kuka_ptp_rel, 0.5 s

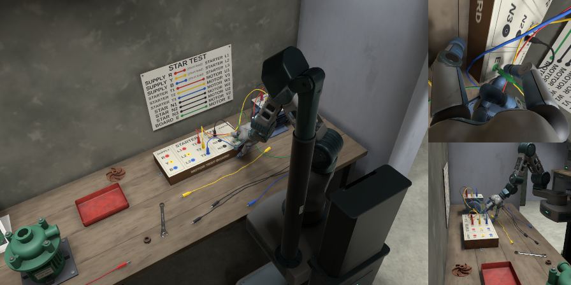R joints 58 -83 32 136 24 -31 59, 592 -67 846, 75 -4 -66, 57 -48 67, 53, tips 0 -96 156, 24 0 161, 0 -23 98, 4 0 144. Torso joints 570. Base. Camera -532 624 2006, 67 -32 -67, -49 -87 -7

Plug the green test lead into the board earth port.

PTP_REL {A1 -1.26, A2 -0.55, A3 0.61, A4 0.12, A5 2.60, A6 0.79, A7 3.87}
GRIP(53.6)
